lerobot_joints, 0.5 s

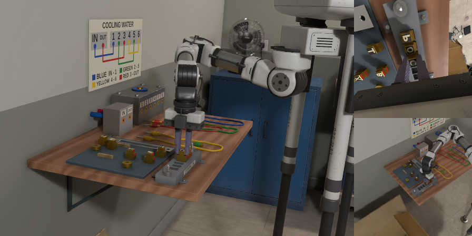R joints 47 100 -91 128 -82 83 20, 599 113 58, -1 0 -100, -87 49 1, 17. Torso joints 657. Base. Camera 847 1292 470, -18 -95 -25, -98 17 6
{"j1.pos": 47.0, "j2.pos": 100.2, "j3.pos": -90.9, "j4.pos": 128.1, "j5.pos": -82.1, "j6.pos": 82.9, "j7.pos": 19.9, "grip.pos": 16, "t1.pos": 656.7, "forward.pos": 0.0, "left.pos": 0.0, "turn_left.pos": 0.0}

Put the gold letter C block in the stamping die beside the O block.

{"j1.pos": 46.8, "j2.pos": 99.5, "j3.pos": -92.4, "j4.pos": 128.2, "j5.pos": -83.6, "j6.pos": 82.1, "j7.pos": 20.1, "grip.pos": 11, "t1.pos": 656.8, "forward.pos": -0.1, "left.pos": 0.0, "turn_left.pos": 0.0}
